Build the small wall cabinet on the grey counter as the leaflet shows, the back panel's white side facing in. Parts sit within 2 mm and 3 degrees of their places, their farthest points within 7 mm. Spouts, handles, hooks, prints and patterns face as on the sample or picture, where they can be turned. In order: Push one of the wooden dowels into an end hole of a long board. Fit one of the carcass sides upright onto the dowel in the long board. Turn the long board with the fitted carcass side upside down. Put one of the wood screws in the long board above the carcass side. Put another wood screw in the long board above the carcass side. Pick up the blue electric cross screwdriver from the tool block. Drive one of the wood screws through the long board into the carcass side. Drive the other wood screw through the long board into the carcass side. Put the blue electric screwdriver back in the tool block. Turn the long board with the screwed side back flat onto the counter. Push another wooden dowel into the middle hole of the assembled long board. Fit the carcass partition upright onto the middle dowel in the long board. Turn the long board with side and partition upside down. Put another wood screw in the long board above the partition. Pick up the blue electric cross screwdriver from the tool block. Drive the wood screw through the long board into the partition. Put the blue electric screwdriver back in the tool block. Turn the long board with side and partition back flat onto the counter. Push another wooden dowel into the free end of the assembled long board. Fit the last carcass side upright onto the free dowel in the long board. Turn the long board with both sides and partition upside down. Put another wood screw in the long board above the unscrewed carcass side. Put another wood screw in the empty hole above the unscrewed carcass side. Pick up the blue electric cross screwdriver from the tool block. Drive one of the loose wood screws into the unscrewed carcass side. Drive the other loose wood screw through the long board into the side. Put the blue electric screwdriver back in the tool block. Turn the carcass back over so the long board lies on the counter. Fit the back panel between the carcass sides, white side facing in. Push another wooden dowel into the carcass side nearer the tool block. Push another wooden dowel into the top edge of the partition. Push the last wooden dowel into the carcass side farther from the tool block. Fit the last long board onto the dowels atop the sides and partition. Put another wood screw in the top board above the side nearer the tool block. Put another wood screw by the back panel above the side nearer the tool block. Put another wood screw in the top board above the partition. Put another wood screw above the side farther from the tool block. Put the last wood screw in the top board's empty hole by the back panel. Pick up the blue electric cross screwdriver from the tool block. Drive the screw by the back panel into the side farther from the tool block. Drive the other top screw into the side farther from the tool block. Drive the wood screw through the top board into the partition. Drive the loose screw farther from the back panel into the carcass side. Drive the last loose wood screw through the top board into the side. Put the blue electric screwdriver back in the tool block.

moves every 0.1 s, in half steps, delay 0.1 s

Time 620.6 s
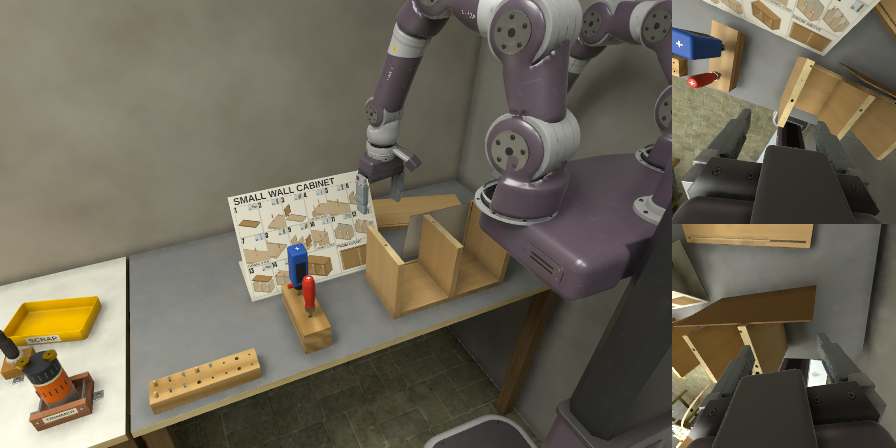C535 R622656519472596490589529536090e646540492 L524635461500600500583500555090e544516433

B470513500
L498502507 B484507500
hold
hold
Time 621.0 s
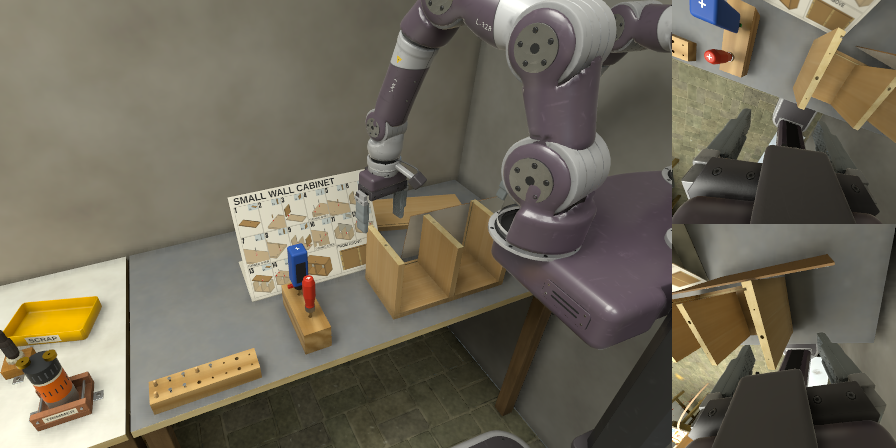C535 R621654503472596492589529536090e645541479 L523634444500600501583499555090e543517419

hold
hold
hold
hold
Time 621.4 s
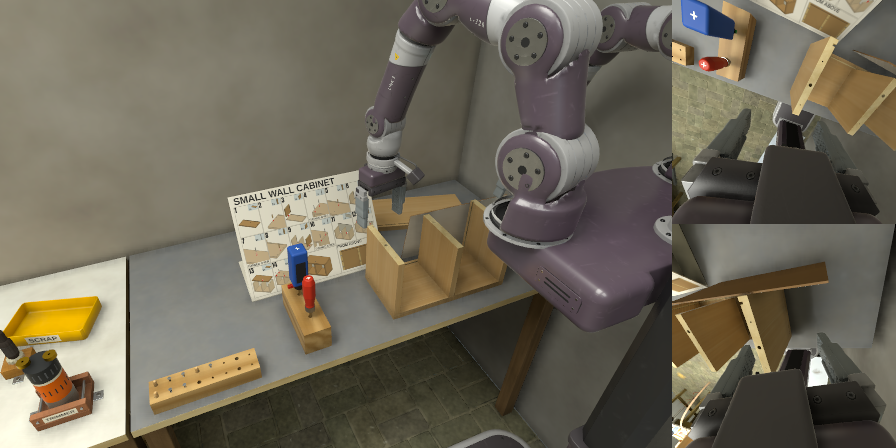C535 R621656508472596490589529536090e645540479 L523635449500600500583500555090e543516420

hold
hold
hold
R501502504504492499460
